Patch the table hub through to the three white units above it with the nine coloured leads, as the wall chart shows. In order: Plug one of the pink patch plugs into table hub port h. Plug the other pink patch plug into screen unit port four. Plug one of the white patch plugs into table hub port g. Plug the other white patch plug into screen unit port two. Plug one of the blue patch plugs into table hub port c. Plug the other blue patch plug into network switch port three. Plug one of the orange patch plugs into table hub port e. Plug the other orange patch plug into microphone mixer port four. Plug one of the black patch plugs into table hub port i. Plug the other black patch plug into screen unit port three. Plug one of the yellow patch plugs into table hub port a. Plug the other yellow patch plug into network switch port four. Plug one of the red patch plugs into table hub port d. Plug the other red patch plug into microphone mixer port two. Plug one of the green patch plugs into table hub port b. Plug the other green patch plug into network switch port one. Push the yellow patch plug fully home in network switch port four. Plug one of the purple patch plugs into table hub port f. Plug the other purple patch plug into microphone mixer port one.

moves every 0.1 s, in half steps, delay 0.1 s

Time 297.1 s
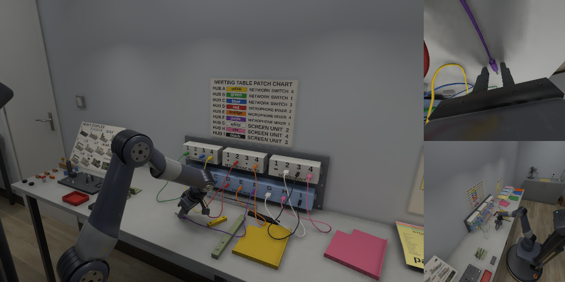C517 R465657487456585530443500418028e441557423

hold
R502500499499500498472
hold
hold
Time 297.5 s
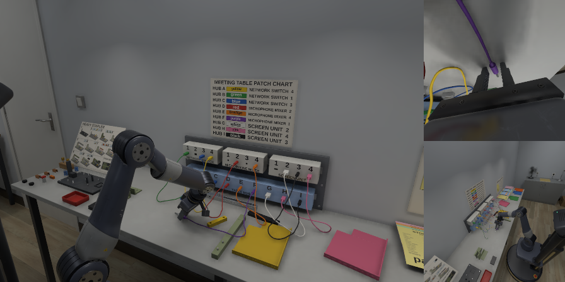C517 R465658487457585530443500418021e441557423

R500500500
hold
hold
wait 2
R502472496500502500500
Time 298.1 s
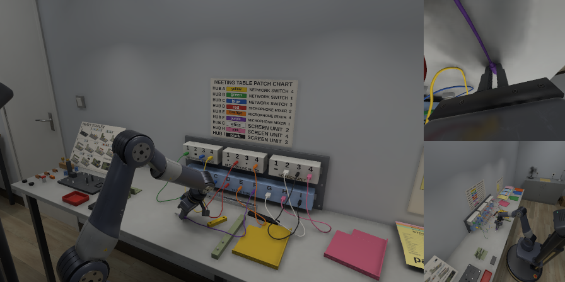C517 R465658487457585530443500418013e441557423

R507444496500506500500
R514424503500512500500
R521420515501522502500
R530424529501534502500
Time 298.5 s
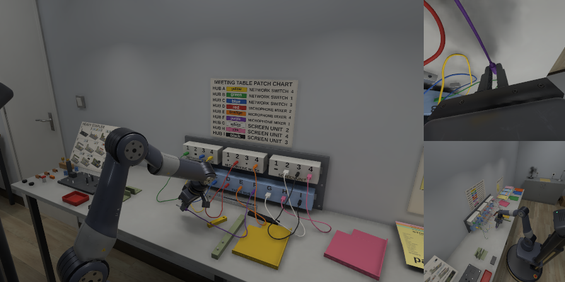C517 R468643488460585534435500424013e436553418

R539434540500546500500
R544442545502550499500
R543448544502552499500
R544454541502552499500
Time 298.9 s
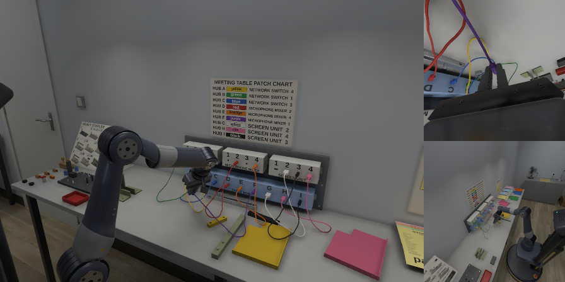C517 R477630497474585546413500452013e434551416

R547454539503552501500
R548456536501550502500
R548458536500550500500
R546460537502550499500
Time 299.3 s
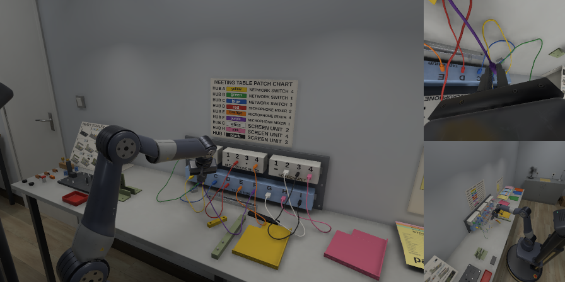C517 R487622505491585552401500483013e433551417

R547460534502552499500
R549464533500552500500
R547468534500550500500
R547478539502546499500
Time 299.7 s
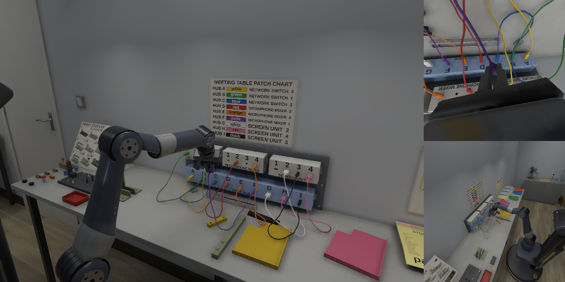C517 R499613514514585551403500526013e434553422

R545486543503542501500
R539494544501528502500
R527500540500512500500
R515502524
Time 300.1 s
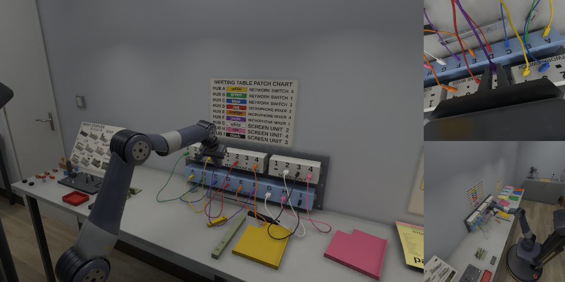C517 R507612523524585546411500546013e439559431

hold
hold
hold
hold
